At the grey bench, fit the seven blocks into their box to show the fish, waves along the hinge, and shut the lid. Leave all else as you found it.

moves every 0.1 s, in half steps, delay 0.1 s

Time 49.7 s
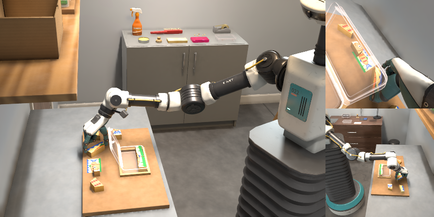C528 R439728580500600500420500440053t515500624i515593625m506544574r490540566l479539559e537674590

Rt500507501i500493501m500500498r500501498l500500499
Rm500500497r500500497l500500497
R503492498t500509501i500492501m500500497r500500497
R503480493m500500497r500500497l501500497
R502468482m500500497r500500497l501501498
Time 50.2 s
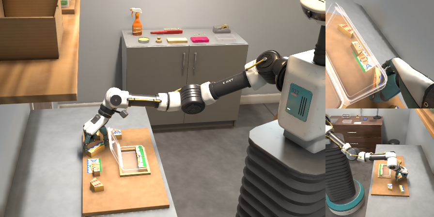C528 R439727580500600500420500440052t515501624i515592625m506544571r490540563l479539557e537674590

R501460458500490500500m500500497l500501498
R501462434500478500500
R502468411500468500500m500500498r500501499l500501499
R506478396500462500500
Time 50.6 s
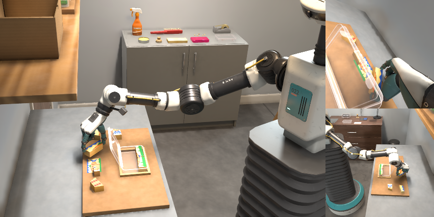C528 R438721572500600500425500433052t515501624i515592625m506544568r490540560l479540554e536673587

R512484394500460500500
R517488398500458500500r499501499
R526490407500460500500
R533492410500458500500
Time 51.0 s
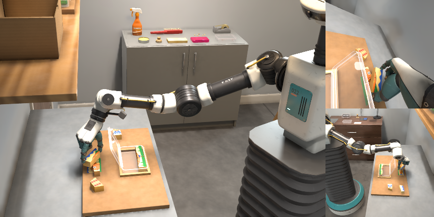C528 R440719552500600500446500416052t515501624i515592625m506544567r490541559l479541554e531668575

R539494420500460500500
R543494425500458500500
R547494434500460500500
R549494440500460500500
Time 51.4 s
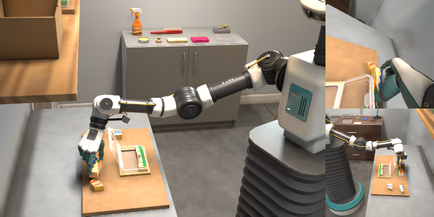C528 R447719536500600500471500404052t515501624i515592625m506544567r490541559l478541554e530666566

R554494448500460500500
R559496455500458500500
R558496465500458500500
R557498470499460498500
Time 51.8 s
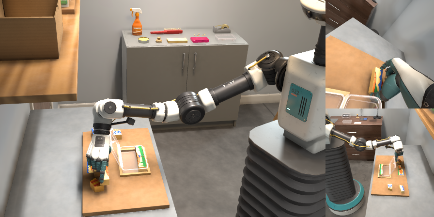C528 R456719527499600500497500400052t515501624i515592625m506544567r490541559l478541554e532669562

R557500478499460498500
R556504483500460500500
R554506487500458500500
R550512492502460499500
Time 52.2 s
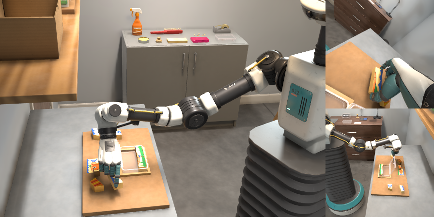C528 R466719523499600500524500403052t515501624i515592625m506544567r490541559l478541554e535673560

R538518496502464499500
R526524499500470500500
R514524500500480500500
R507520500
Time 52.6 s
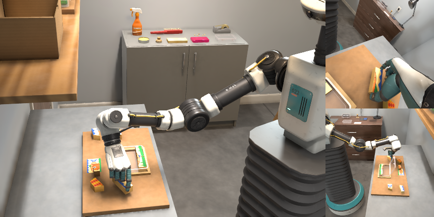C528 R473724522500600500546500411052t515501624i515592625m506544567r490541559l478541554e536674558

R503514501
R503508501t500506500i500494500
Rt500502500i500498500
Rt500499500i500501500
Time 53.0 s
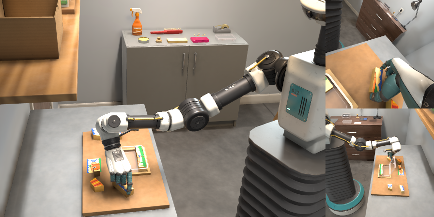C528 R473727522500600500547500412052t515501624i515592625m506544567r490541559l478541554e535672556

Rt500497500i500503500
Rt500496500i500504500
hold
Ri500502500m500500503r500500502l500500502
Rm500500505l500500503
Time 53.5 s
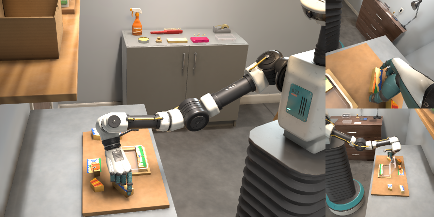C528 R473727522500600500547500412059t515496624i515597625m506544567r490541559l478541554e535672556

Rm500500506l501498503
Rr500500502l501498503
Rm500500503r500500502l501499503
Rr500500502l500500502
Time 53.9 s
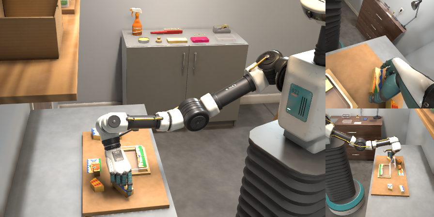C528 R473727522500600500547500412060t515496624i515597625m506544573r490541562l479539558e535672556

Rr500500502
Rr500500502
R504494499495500503500
R506490501491502511500r500499501
R506488505484502519500r500499501
R509488506478502525500
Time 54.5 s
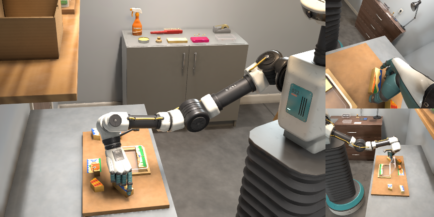C528 R472727522497600497547499412060t515496624i515597625m506543574r490541565l478539559e537675559

R509496506476500529500
R511506505474500530500
R508514504477502526500
R507514503480502521500
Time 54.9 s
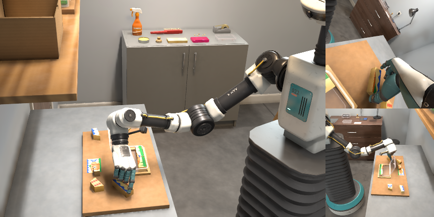C528 R473726522479596483547495412060t515496624i515597625m506543574r490540566l478539559e544687571

R503510501487500513500
hold
R502498499
hold
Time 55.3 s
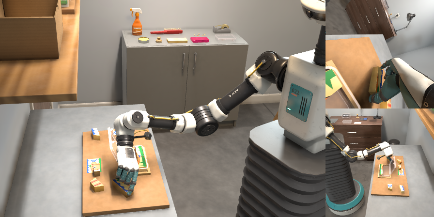C528 R473729523470592474547491412060t515496624i515597625m506543574r490540566l478539559e549691577

Rt500506500i500494500
hold
Rt500506500i500494500
R503496501t500502500
Rt500507501i500493501m500500498r500500498l500500499
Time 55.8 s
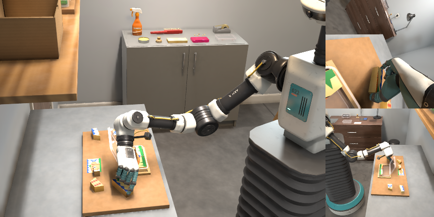C528 R473729522470592474547491412053t515500624i515593625m506543574r490540566l478539559e549691577

Rm500500497r500500497l500500497
R506488501t500509501i500492501m500500497
R509472503m500500497r500500497l501501498
R519458516500506500500t500508500m500500497r500500497l501501498
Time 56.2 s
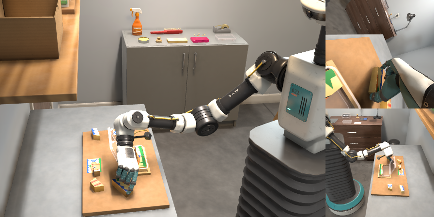C528 R473729523470592474547491412052t515501624i515592625m506544572r490540563l478540557e549691577

R533452533500516500500m500500497l501501498
R541456557500524500500
R545460576498530501500m500501498r500501498l500500499
R532470592500534500500
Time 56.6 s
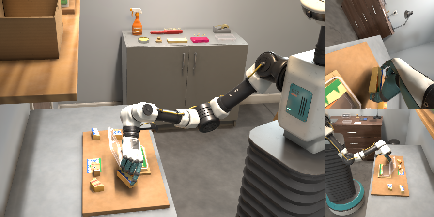C528 R478721529468592477540491409052t515501624i515592625m506544568r490540561l479541555e553693589

R512480599500534500500
R487488591500534500500
R471496578500536500500
R466502557500534500500
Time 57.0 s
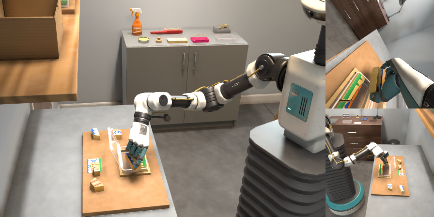C528 R480717547463592485518491402052t515501624i515592625m506545567r490541559l478541554e560684616

R472508536500530500500
R482508520500522500500
hold
R498498501
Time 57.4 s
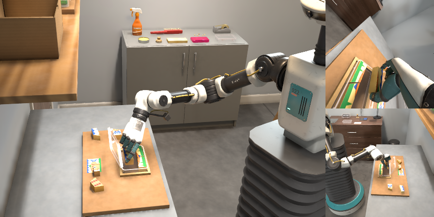C528 R475718556461592492498491400052t515501624i515592625m506545567r490541559l478541554e561680622

hold
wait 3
R501498497
hold
hold
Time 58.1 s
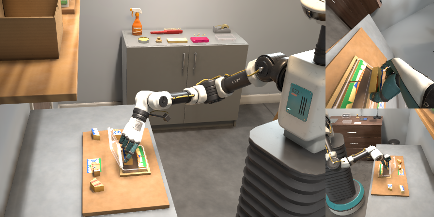C528 R474719557461592493497491400052t515501624i515592625m506545567r490541559l478541554e561680622

R501496497
hold
hold
R503500498
R503506498500498500500
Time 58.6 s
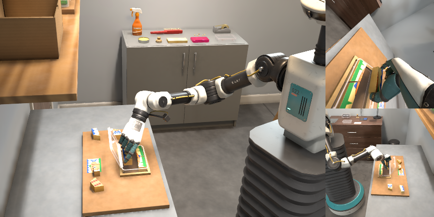C528 R474719556461592493497491400052t515501624i515592625m506545567r490541559l478541554e561681621

R503510498
R501512497
R501514497499500503500
R501514494
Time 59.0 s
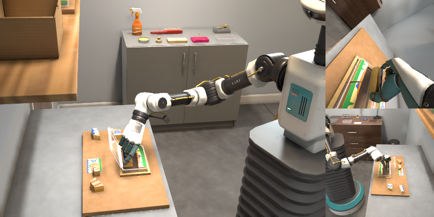C528 R474721556461592493498491400052t515501624i515592625m506545567r490541559l478541554e561682620

R500514493501500504500
R500510493501500504500t500506501i501494501r500501500
R501506494499500503500t500502500i500498500r500501500
Rt500499500i500501500r500499500
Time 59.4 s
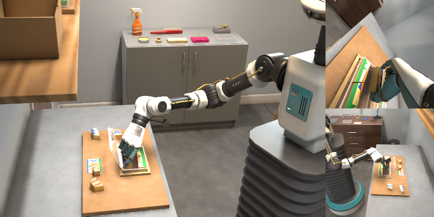C528 R474724555459591493498491400052t515501624i515592625m506545567r490541559l478541554e563684618

R502498499t500497500i500503500r500499500
Rt500495500i500505500
Rt500495500m500499503r500500502l500500502
Rt500498500m500499505r500499503
